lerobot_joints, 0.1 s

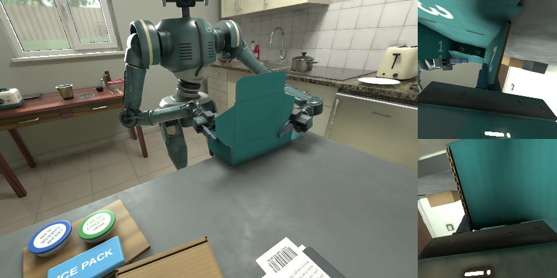R joints -1 22 -49 119 -52 -61 66, 436 -96 880, 97 -1 -26, 1 100 -2, 52. L joints 38 29 -37 62 115 -76 -91, 523 117 866, -1 -94 -33, 100 -1 0, 3. Torso joints 412. Base. Camera 948 -443 1203, -76 44 -47, 52 85 -4
{"right_j1.pos": -1.0, "right_j2.pos": 22.4, "right_j3.pos": -49.4, "right_j4.pos": 119.4, "right_j5.pos": -51.9, "right_j6.pos": -60.6, "right_j7.pos": 66.4, "right_grip.pos": 47, "left_j1.pos": 38.1, "left_j2.pos": 29.2, "left_j3.pos": -37.4, "left_j4.pos": 61.5, "left_j5.pos": 114.8, "left_j6.pos": -75.8, "left_j7.pos": -91.1, "left_grip.pos": 2, "t1.pos": 412.1, "forward.pos": 0.0, "left.pos": 0.0, "turn_left.pos": 0.0}

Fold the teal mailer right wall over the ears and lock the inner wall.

{"right_j1.pos": 0.3, "right_j2.pos": 21.5, "right_j3.pos": -47.6, "right_j4.pos": 121.7, "right_j5.pos": -39.0, "right_j6.pos": -66.2, "right_j7.pos": 59.6, "right_grip.pos": 47, "left_j1.pos": 37.7, "left_j2.pos": 28.9, "left_j3.pos": -37.6, "left_j4.pos": 61.6, "left_j5.pos": 114.4, "left_j6.pos": -74.9, "left_j7.pos": -90.8, "left_grip.pos": 0, "t1.pos": 411.2, "forward.pos": 0.0, "left.pos": -0.1, "turn_left.pos": 0.0}
